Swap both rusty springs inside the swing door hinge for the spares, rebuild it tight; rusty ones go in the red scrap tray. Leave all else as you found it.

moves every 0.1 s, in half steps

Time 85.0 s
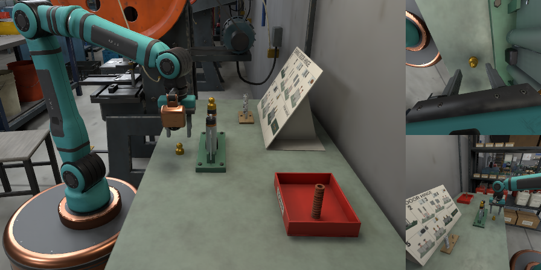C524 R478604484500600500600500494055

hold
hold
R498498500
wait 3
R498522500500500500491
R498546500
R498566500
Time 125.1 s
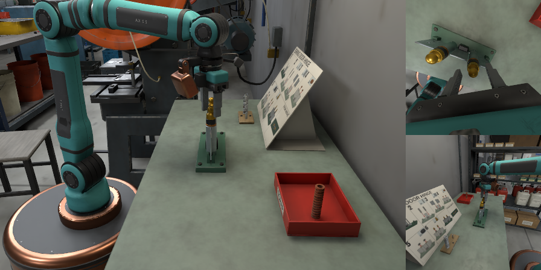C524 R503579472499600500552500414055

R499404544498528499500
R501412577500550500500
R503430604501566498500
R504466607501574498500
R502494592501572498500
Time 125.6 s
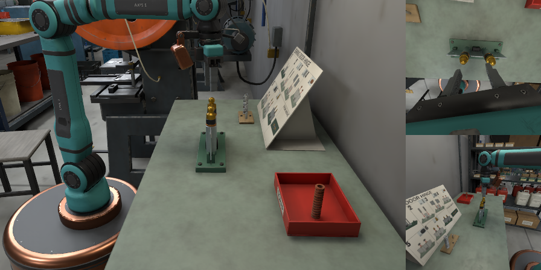C524 R504565488500600499517499402055

R501516560500552500500
R500522530502530500500
R500518510
hold
hold
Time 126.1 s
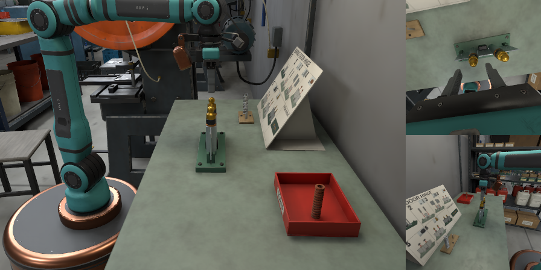C524 R504568493500600500499500400055

hold
hold
R498524502500506500487
R498550502500510500500
R498572502500510500500
R500576500
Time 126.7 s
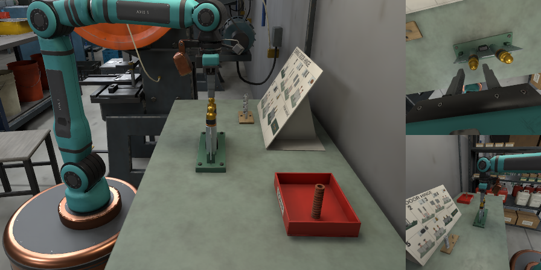C524 R505574493500600500496500400042

R498562500500504500500
R498542500
R498522500
R498508500
hold
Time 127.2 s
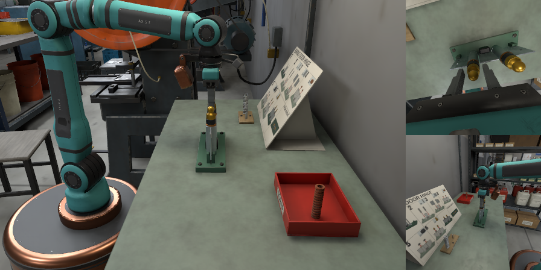C524 R505583493500600500494500400042

hold
R498498502
hold
R498498502500500498460
R498498500500500498460
R498498500500500500470
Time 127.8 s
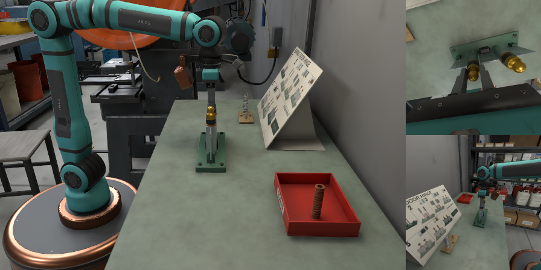C524 R505584493500600500494500400027

hold
R498498502500476500500
R498498502498432500500
R498498502498388500500
R498498502498362500500
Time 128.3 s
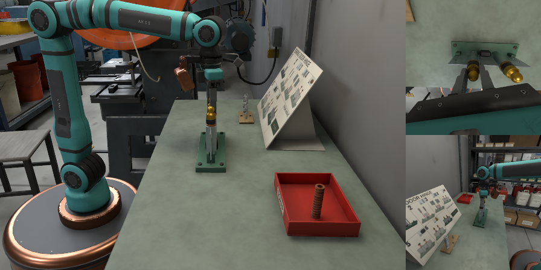C524 R505584493500600500520500402027

R498498502498352500500
R497498501498348499500
R499498502498348499500
R499498501499348499500
R498498501499348498500
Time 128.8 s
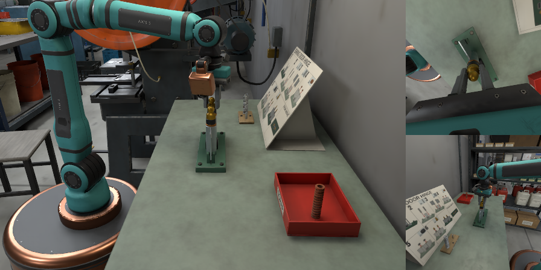C524 R505584493500600500597500476027

R499498503497348499500
R498498502498348500500
R498498502498348500500
R498498501500348500500
R496498503500348500500
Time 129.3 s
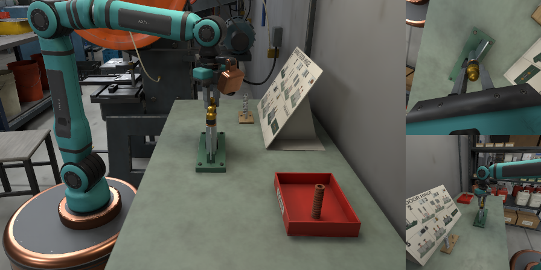C524 R505583493500600500570500571027

R496498502500348500500
R497498502500348500500
R496498502500348500500
R496498501498348501500
R496498502498348500500
